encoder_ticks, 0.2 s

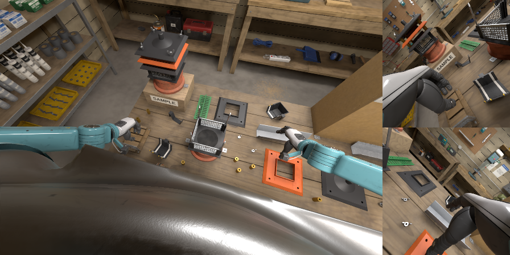R joints 50 61 -94 104 6 -39 83, 428 -298 153, 7 1 -100, 99 9 7, 96, tips 15 -12 123, 21 106 124, 4 106 125. L joints -10 76 -43 127 -6 -47 84, 285 335 171, 1 1 -100, -100 -1 -1, 21, tips 15 -29 124, 24 -65 126, 6 -65 126. Torso joints 459. Base. Camera 89 18 756, 45 13 -88, 27 -96 0
2617,2745,982,3230,2117,1604,2998,96,15,-12,123,21,106,124,4,106,125,1929,2907,1558,3493,1979,1512,3000,21,15,-29,124,24,-65,126,6,-65,126,459,0,0,2048

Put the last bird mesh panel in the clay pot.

2618,2745,982,3229,2117,1604,2997,96,15,-12,123,21,106,124,4,106,125,1856,2957,1576,3414,1891,1625,3114,21,15,-29,124,24,-65,126,6,-65,126,459,0,0,2048
